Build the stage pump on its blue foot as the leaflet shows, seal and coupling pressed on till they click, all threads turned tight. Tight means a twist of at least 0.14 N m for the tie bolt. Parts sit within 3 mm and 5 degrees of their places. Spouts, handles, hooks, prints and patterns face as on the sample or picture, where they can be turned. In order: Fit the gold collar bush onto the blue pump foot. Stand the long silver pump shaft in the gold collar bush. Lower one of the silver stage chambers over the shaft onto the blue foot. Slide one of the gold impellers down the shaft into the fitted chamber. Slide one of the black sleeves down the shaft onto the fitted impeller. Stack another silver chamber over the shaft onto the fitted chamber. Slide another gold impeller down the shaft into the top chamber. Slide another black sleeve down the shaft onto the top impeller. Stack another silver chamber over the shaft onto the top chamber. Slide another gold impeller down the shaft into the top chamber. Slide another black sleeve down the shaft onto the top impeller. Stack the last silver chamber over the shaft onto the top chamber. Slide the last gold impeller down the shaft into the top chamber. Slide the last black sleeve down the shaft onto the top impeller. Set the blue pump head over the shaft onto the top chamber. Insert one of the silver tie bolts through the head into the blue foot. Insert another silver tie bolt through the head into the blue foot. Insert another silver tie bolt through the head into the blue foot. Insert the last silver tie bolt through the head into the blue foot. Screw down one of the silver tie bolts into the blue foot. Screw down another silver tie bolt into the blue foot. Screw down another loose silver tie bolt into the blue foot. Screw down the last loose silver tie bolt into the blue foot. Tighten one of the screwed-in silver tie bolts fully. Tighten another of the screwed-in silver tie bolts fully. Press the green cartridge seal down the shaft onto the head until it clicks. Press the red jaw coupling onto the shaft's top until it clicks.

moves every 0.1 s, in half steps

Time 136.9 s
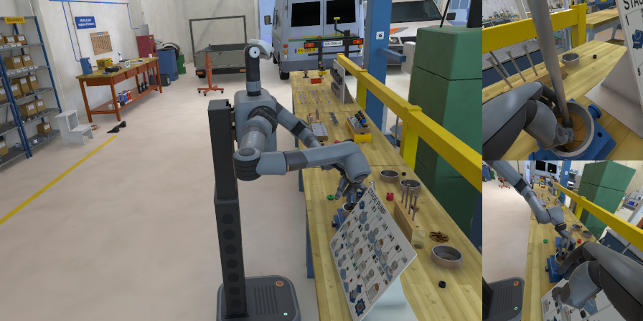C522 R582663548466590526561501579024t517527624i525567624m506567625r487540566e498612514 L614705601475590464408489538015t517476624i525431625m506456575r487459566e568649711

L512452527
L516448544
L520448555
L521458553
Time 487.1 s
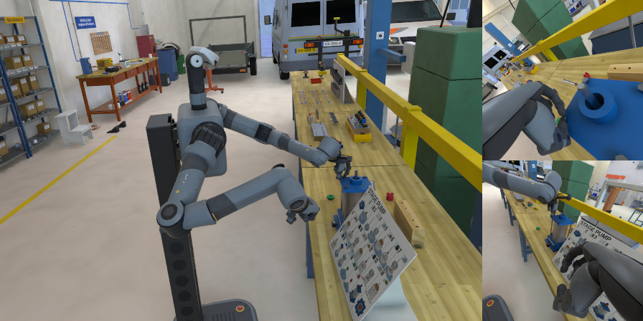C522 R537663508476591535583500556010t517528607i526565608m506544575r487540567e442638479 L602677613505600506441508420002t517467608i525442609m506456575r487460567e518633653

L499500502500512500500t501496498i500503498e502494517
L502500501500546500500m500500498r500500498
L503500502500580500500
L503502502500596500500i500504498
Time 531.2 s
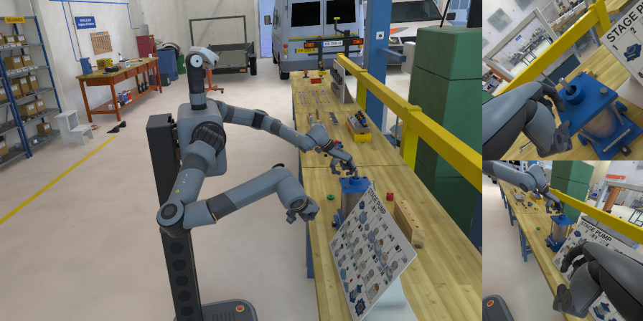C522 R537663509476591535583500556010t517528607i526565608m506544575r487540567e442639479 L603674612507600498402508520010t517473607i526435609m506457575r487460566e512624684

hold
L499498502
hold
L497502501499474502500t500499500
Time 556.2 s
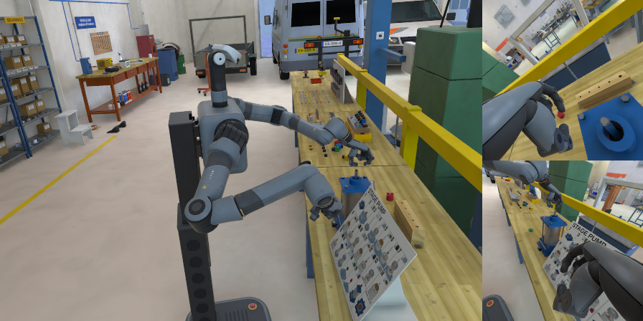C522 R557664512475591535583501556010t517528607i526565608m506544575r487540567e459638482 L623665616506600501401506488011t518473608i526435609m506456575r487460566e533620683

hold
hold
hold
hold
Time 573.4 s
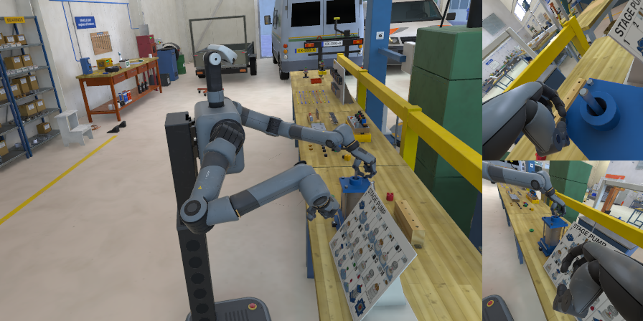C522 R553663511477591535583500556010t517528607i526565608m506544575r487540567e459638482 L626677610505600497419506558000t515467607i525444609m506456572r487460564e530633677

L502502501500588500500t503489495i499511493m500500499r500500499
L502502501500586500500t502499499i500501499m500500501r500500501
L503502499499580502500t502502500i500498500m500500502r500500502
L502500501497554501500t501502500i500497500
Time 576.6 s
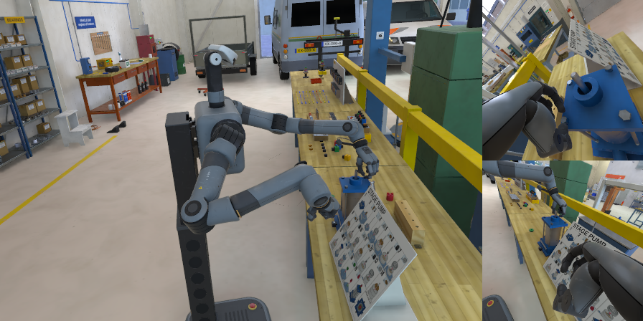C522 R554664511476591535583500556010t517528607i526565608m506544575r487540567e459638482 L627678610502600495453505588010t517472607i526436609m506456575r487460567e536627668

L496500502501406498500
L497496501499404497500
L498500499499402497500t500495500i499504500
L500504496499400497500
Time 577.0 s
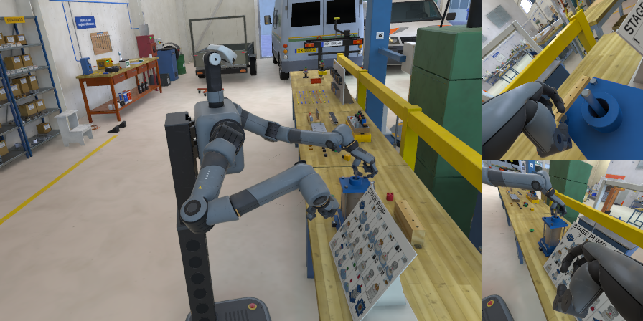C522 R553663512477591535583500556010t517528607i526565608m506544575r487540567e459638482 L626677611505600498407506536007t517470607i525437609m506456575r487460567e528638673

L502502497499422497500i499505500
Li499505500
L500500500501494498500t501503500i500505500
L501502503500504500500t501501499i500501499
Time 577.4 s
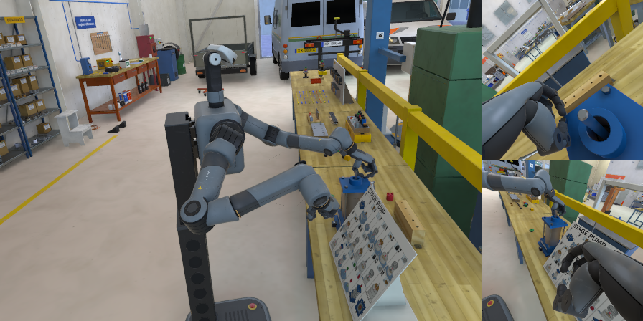C522 R553663511477591535583500556010t517528607i526565608m506544575r487540567e459638482 L626677610507600499401507512002t517468607i525443609m506456575r487460567e527642669

L502502501500528500500t501497498i500503498m500500499r500500499
L501500498502564501500t501495498i500503498m500500498r500500498
L501500498500588500500t500500501i500501501m500501500r500501500
L503500499500596500500t501493498i500505498m500501500
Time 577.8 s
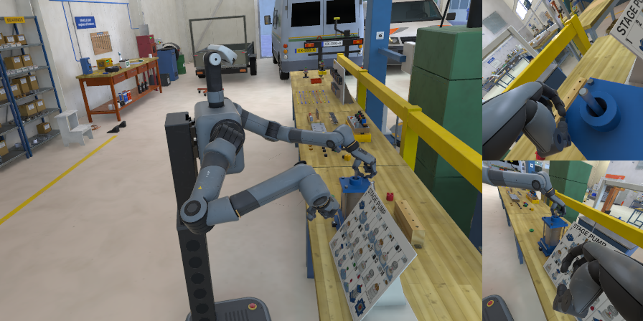C522 R553663511477591535583500556010t517528607i526565608m506544575r487540567e459638482 L627678610506600497418506557002t518469607i525444608m506456574r487460566e529638673

L503500499500596500500t501495498i500503498m500500501r500500501
L503500499499594502500t500500499i500500499m500499500r500499500
L504500498499580502500t500501500i500499500r500499499
L503496499497548501500t499502500i500498500
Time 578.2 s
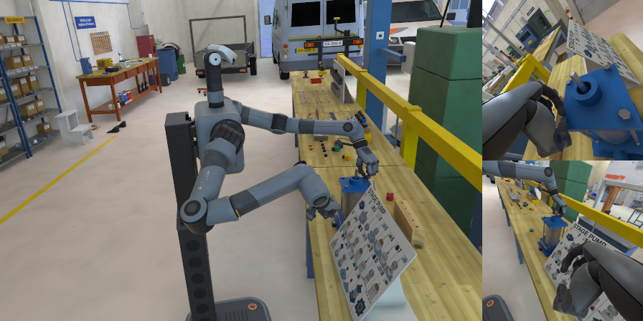C522 R553663511477591535583500556010t517528607i526565608m506544575r487540567e459638482 L627678610502600495466506594003t518469607i525443608m506456574r487459566e536627667

L499496502498504499500t499503500i500497500
L495500504500454500500t499503500i500497500e472546537
L494502506502420501500t500502500i500495500r500500501
L496496502498408499500i500495501e456560532
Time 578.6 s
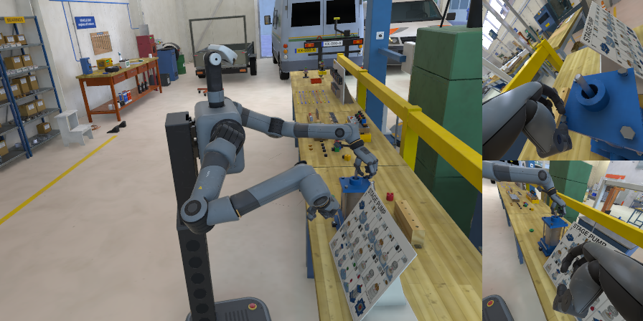C522 R553663512477591535583500556010t517528607i526565608m506544575r487540567e459638482 L627677611504600496434505575009t517472607i525438608m506456574r487459566e532633672

L498496499499406497500t500499501i500501501m500500501
L499502497498402499500t500496501i499504501
L502502497498402499500
L501500498501432498500t500496500i499505500
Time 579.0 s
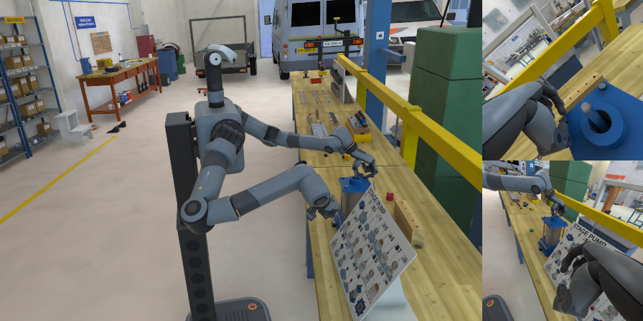C522 R554663511476591535583500556010t517528607i526565608m506544575r487540567e459638482 L627677610506600498401507516004t517469608i525441609m506456575r487459566e527643669

L500500500501474498500t500497500i500504500
L501502503501500498500t501498498i500503498m500501499
L501502503500510500500t501498498i500502498m500501498r500500499
L502502501502538501500t501495498i500505497m500500497r500500498
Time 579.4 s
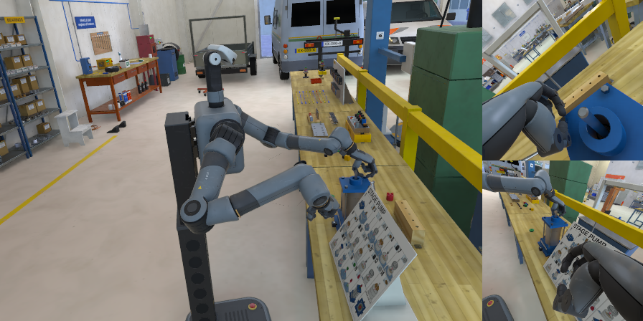C522 R553663511477591535583500556010t517528607i526565608m506544575r487540567e459638482 L626678610507600498402507517002t518468607i525443608m506457574r487459566e526644668

L503502499502574501500t500494498m500500497r500500497
L503500499500592500500i499506497
L503502499500596500500m500500498r500500498
L504502500500594500500t501497499i500503499m500500499r500500501
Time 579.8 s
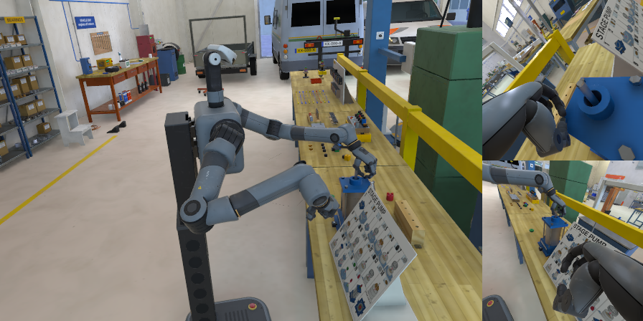C522 R553663512477591535583500556010t517528607i526565608m506544575r487540567e459638482 L626678610505600496433506574002t517468607i525444609m506456571r487459563e530636673

L504502500499594502500t501501500i500499500m500500501
L503500499499572502500t500502500
L500498500497536501500t500503500i500498500
L499498502500488500500t499503500i500497500
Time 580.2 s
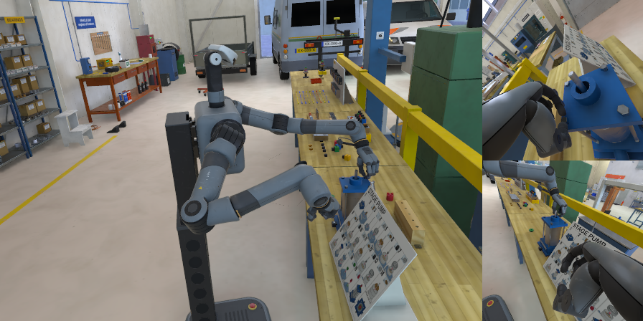C522 R554664511476591535583500556010t517528607i526565608m506544575r487540567e459638482 L627678609502600494467506594004t517470607i525442609m506456572r487459565e537627665

L497498505500442500500t500505501i501495500e464554542
L494500506500414500500t500502500i501494500m500500501r500500501
L495496501498404499500m500500502e455562525
L497498498499400497500t500496500i499505500m500500503r500500502
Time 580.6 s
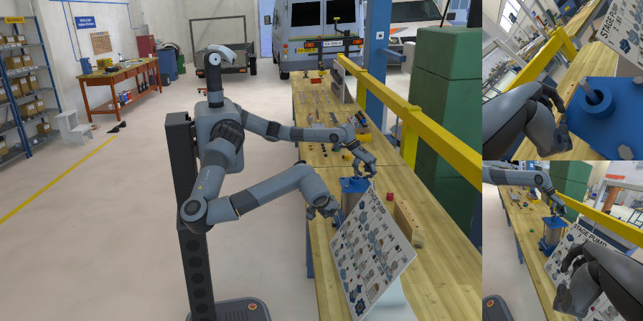C522 R553663512477591535583500556010t517528607i526565608m506544575r487540567e459638482 L626677611505600496418506557010t517473607i525436609m506456573r487459565e529638672

L500502496499398497500t500496500i499505500m500500502
L502502497499410497500t500496500
L502500497501450498500t500497500i500504500
L500500500500488500500
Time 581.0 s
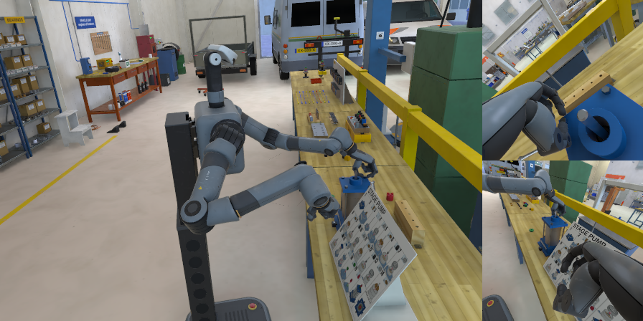C522 R554663511477591535583500556010t517528607i526565608m506544575r487540567e459638482 L626677610507600499401507511003t517469608i525443609m506456575r487459567e526645666

L501500503500504500500t500502500i500501500
L501500503500518500500t501495497i500505496m500500498r500500499
L503502499502552501500t502486493i499513491m500500497r500500497
L502500497502584501500t504478488i499520485
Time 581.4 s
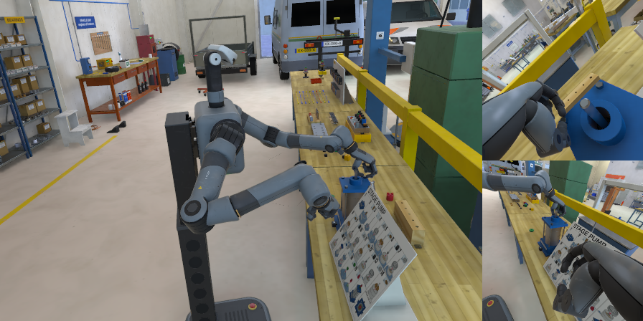C522 R553663511477591535583500556010t517528607i526565608m506544575r487540567e459638482 L627678610506600498407506537002t516468607i525444608m506456573r487459565e526643669

L501500498500598500500m500500497r500500497
L503500499500598500500t504486493i499513491r500500499
L503502499500598500500t502497498i500503498m500500501r500500501
L503500499497588501500t501502500i500499500r500500502
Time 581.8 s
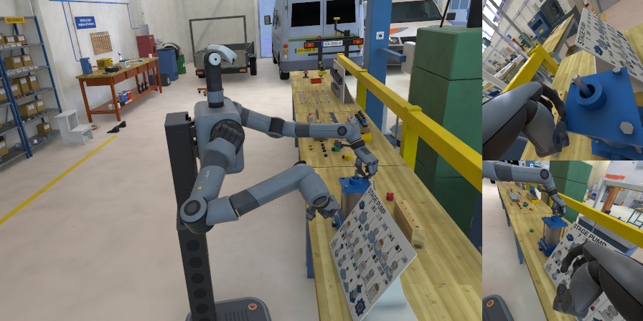C522 R553663512477591535583500556010t517528607i526565608m506544575r487540567e459638482 L627678610503600495454506589001t515467607i525444608m506456572r487459564e533632669

L502498501497554501500t501503500i500498500
L499498502500510500500t500504500i500497500
L497500505502458501500t500504500i500496500e472544528
L496498507500422500500t501503501i501493501m500500501r500500501
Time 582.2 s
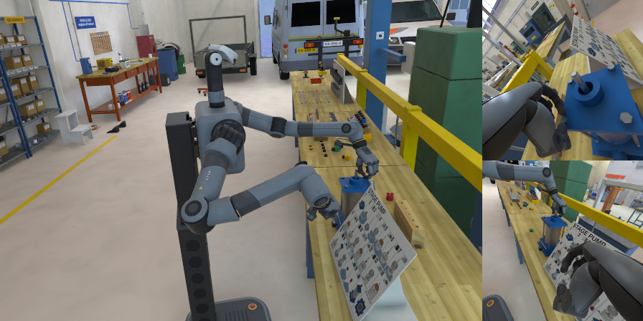C522 R554663511476591535583500556010t517528607i526565608m506544575r487540567e459638482 L627678610503600496449505586007t516472606i525441608m506456573r487459565e534631667

L495496504498406499500t501501501m500500502e451566532
L496498500498402499500i500501501r500500502
L500500496498398499500t501496500i500505500
L503502495501400498500t501495500
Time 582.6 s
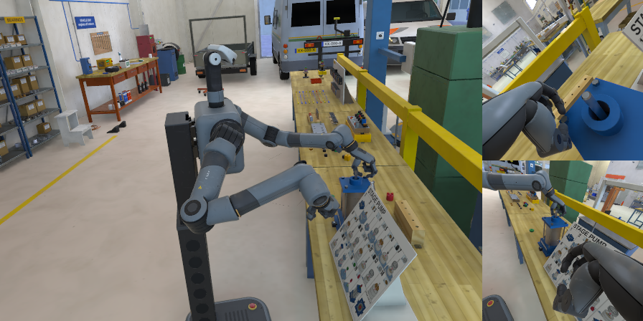C522 R554663512477591535583500556010t517528607i526565608m506544575r487540567e459638482 L626677611506600497405506531006t517471607i525440609m506456575r487459567e526643669

L502502497501432498500i499505500
L500500500501474498500
L499500502501500498500t500501499i500501499
L501502503500510500500t501494497i500506496m500500498r500500498
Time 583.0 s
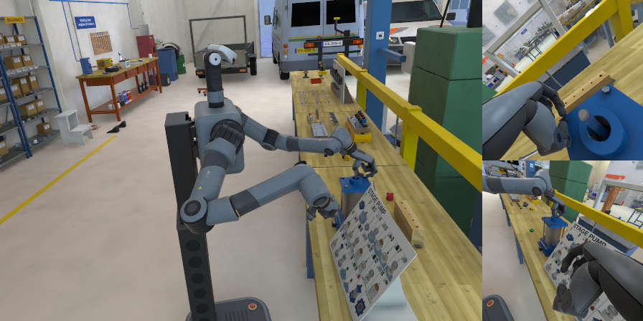C522 R553663511477591535583500556010t517528607i526565608m506544575r487540567e459638482 L626677611507600499401507513002t517468607i525444609m506456575r487459567e525646665

L502502501500538500500t502484492i499515490m500500497r500500497
L502500497502574501500t503477488i498521485
L502500497502594501500m500500497r500500497
L501502498500598500500t504480490i499518488
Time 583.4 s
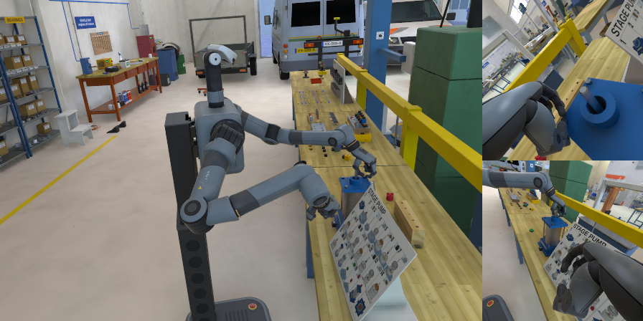C522 R553663512477591535583500556010t517528607i526565608m506544575r487540567e459638482 L627677610505600497422506562000t516467607i525445609m506456571r487459563e528641670

L503504499500598500500t502491496i500508495m500500499r500500499
L503504499499598502500t500501500i500500499m500500502r500500502
L500502500497570501500t500502499i500499499m500500502r500500502
L502500501498532499500t500503500i500498500
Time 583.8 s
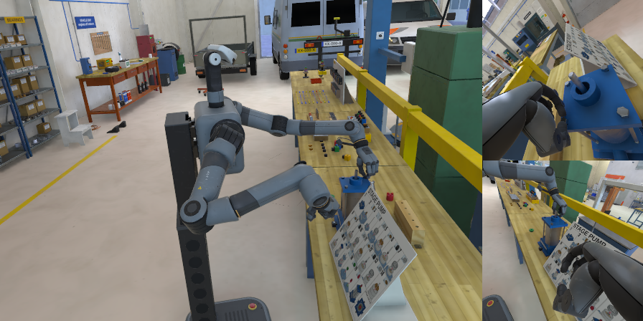C522 R554663511477591535583500556010t517528607i526565608m506544575r487540567e459638482 L627678609502600494468506595002t517468607i525444608m506456572r487459565e536629664

L501498503t500503500i500497500
Lt500505500i501493500
Lt500503500i500493500m500500502r500500501
Lt501501500
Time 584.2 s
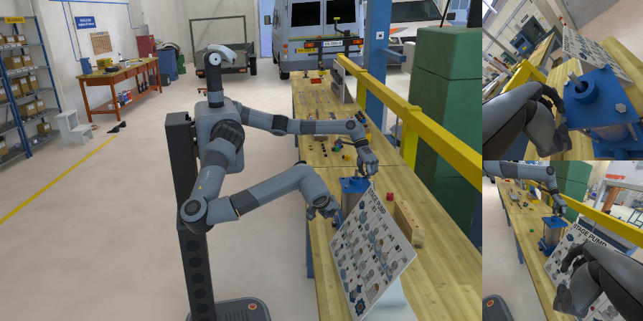C522 R553663512477591535583500556010t517528607i526565608m506544575r487540567e459638482 L626677610502600494469506595009t517473607i525437608m506456573r487459565e537628663

Lm500500502r500500502
L500500500
L499500502500486500500m500500501
L498500503500450500500e467554529
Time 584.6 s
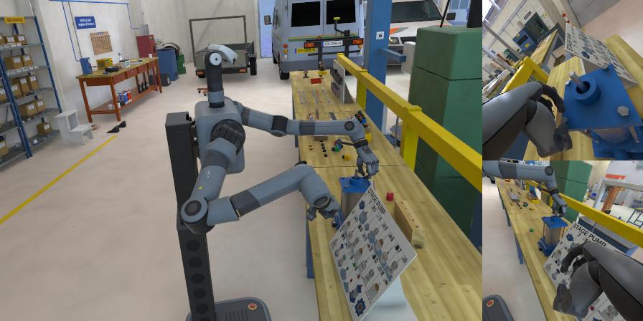C522 R554663511476591535583500556010t517528607i526565608m506544575r487540567e459638482 L627677610503600495461506592009t517472607i526436608m506456575r487459567e536629665

L498500503500420500500
L496498502498404499500
L496498500498398499500t500498500i500502500e461560500
L500500500499396497500t500496500i500504500
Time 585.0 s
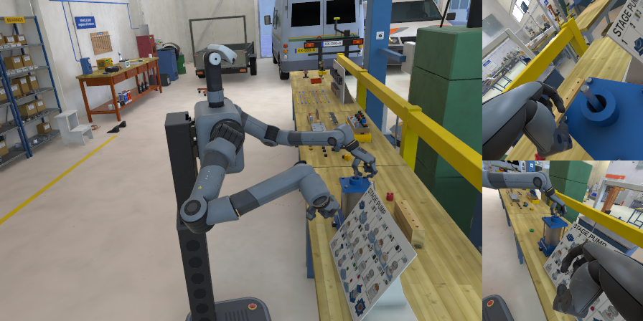C522 R553663512477591535583500556010t517528607i526565608m506544575r487540567e459638482 L626677611505600497411506545008t517471607i525437608m506456575r487459567e527643669

L502502497501402498500i500504500
L502500497501440498500t500497500i500504500
L500500500501482498500i500504500
L500500504503502499500t500503500i500504500
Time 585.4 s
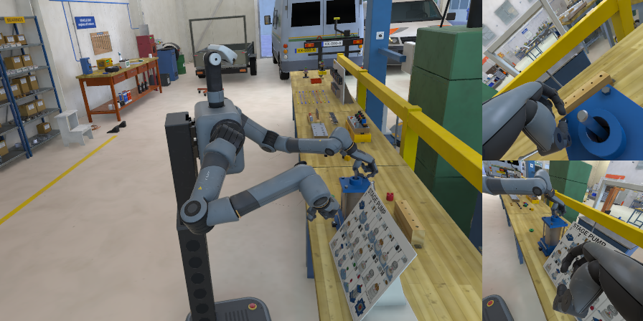C522 R554663511477591535583500556010t517528607i526565608m506544575r487540567e459638482 L626677610507600499401507511002t518468607i525442609m506456575r487459567e524647663

L501502503500514500500t500500499i500501499
L503502499500546500500t501491496i499508495m500500498r500500498
L502500497502580501500t503481491i499515490m500500497r500500497
L501498498500596500500t500499501i500500501m500500501r500501500
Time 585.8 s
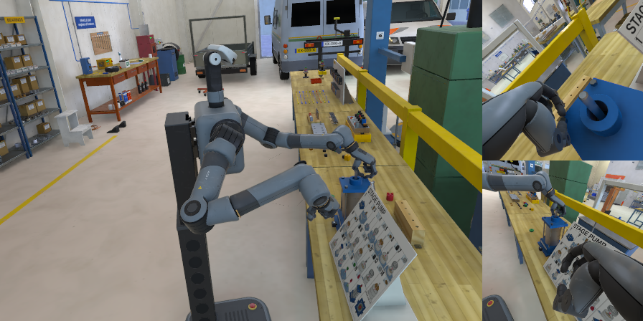C522 R553663511477591535583500556010t517528607i526565608m506544575r487540567e459638482 L626678610506600498414506550001t517467607i525444608m506456573r487459565e526644668

L503498499499598502500t501496499i500503499m500500501r500500501
L503500499499598502500t501499499i500501499m500500501r500500501
L503500499500594500500t500501499i500500499
L501498498498562499500t499502500i500499499
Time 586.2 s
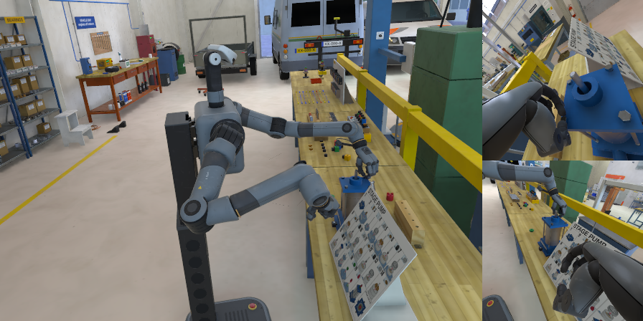C522 R553663511477591535583500556010t517528607i526565608m506544575r487540567e459638482 L627678610503600495464506593002t517468607i525443608m506456574r487459566e535631665

L498496499497520501500t499503500i500498499
L496498502499468502500t499503501i500497500e477538516
L496498507500428500500t500503500i500496500
L495498504500406500500t500501500i500495501e446574529
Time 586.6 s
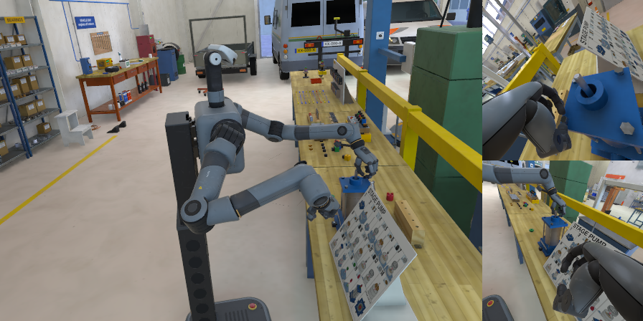C522 R554663512477591535583500556010t517528607i526565608m506544575r487540567e459638482 L626677611504600495438506578007t516472607i525440607m506456574r487459566e532636667

L497498501499400497500t501499501i500499502m500500501r500500501
L499500497499396497500t501496501i500503502
L502502497501396498500t501496501
L502502497501428498500t500495500i499505500e496516467
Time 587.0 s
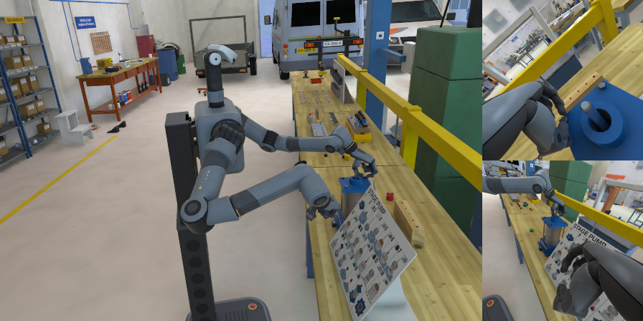C522 R554663511477591535583500556010t517528607i526565608m506544575r487540567e459638482 L626677611507600499402507516003t517468608i525441609m506456575r487459567e524647664

Li500504500
L501500503500498500500t500500499i500502499
L501500503500508500500t501494496i499506496m500500498r500500498
L502502501502536501500t502487492i499512491m500500497r500500497
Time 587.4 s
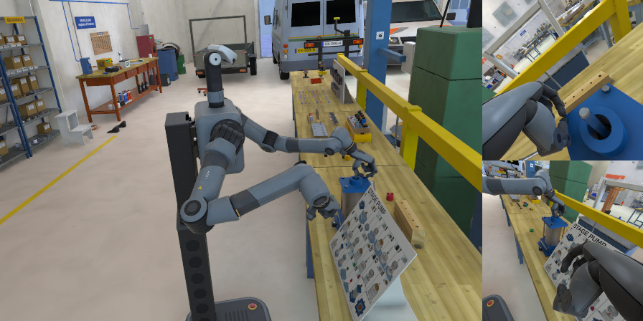C522 R554663512477591535583500556010t517528607i526565608m506544575r487540567e459638482 L626677611507600499402507516001t517468607i525444609m506456574r487459566e524648663

L502502497502572501500t503483491i499515489
L502500497500592500500m500500497r500500497
L501500498500598500500t504483492i499515491m500500497
L503502499499600502500t502492497i500507496m500500499r500500499
